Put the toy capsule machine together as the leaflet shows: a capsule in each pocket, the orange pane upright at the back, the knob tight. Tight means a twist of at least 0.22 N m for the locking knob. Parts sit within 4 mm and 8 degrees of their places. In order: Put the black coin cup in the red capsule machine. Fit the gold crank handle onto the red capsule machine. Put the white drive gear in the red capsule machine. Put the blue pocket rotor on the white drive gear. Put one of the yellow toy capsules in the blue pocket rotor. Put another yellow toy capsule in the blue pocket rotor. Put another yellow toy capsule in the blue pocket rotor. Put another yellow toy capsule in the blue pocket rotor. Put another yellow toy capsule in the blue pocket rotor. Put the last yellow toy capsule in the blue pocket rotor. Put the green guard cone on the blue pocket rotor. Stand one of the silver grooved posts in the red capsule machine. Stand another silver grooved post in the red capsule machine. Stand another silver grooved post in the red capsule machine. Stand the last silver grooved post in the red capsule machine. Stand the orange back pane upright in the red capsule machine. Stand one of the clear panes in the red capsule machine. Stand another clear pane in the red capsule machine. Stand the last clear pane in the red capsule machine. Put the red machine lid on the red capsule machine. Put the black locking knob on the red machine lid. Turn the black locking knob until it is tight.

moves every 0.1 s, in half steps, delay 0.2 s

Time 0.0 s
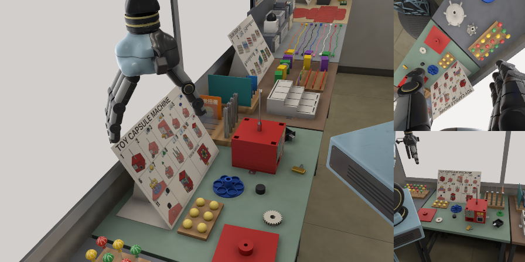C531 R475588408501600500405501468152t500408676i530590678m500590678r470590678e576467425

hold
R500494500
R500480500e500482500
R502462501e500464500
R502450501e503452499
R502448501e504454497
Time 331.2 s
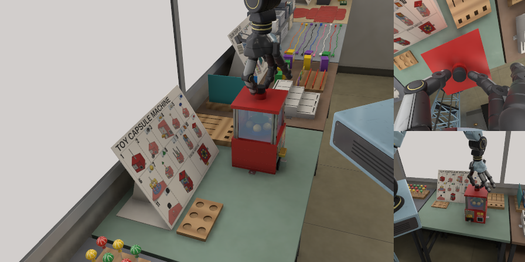C531 R544624517501600499568500573037t500469675i530617663m500530678r470615665e586464461

R502500501500390500500i500502498r500504496
R500500500500390500500r500503497e546508533
R498498499500392500500r500506495
R502498501499392502500r500503497
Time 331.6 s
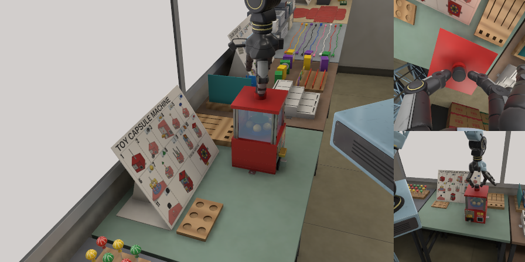C531 R544624517501600500496500600037t500469675i530624657m500530678r470619662e594464467

R502500501499392502500r500505496
R500502500500394500500r500503497
R500500500500396500500
R501500498500396500500
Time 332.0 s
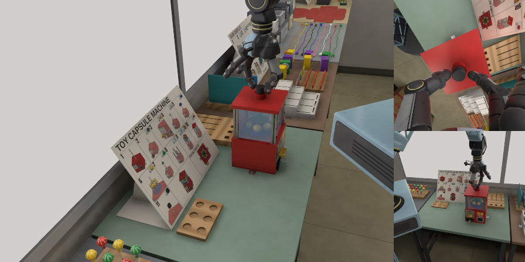C531 R544624517500600500426500568037t500469675i530624657m500530678r470622659e603466473

R503500499500396500500e547522535
R502500501500396500500
R499500502500396500500t500503500m500496500
R500500500500396500500m500495500
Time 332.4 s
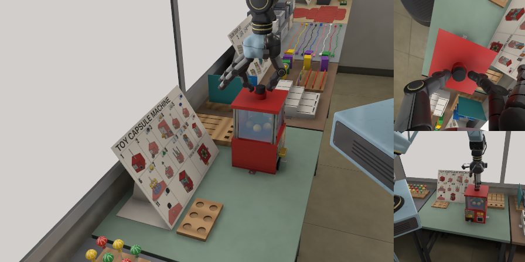C531 R544624517501600500400501499037t500469675i530624657m500530678r470625657e611469479

R500500500500422500500t500504500
R502500501500464500500t500504500m500495500
Rm500495500
Rt500504501m500499500
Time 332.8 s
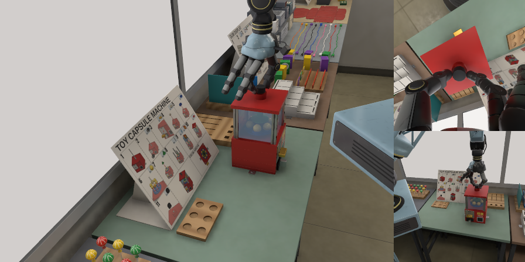C531 R544624517501600500424500435031t500472675i530624657m500526678r470625657e620474485

Rt500505499i500499501m500491497r500498501
R500502500500506500500t500515494i500496504m500476490r500493506
R498502499498516499500t500523490i500493506m500463482r500493506
R498500499498542499500t500522491i500492506m500465484r500492506
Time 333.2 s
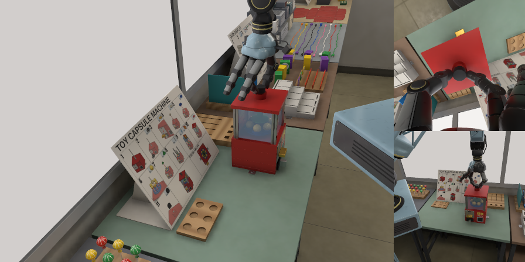C531 R544624517501600500426501433028t500474676i530624657m500525678r470624657e620474486

R501500498500574500500t500523491i500492506m500465484r500492506
R501498498500596500500i500492506r500492506e466478471
R498498499500604500500i500492505r500492505
R500500500500606500500i500492505r500492505
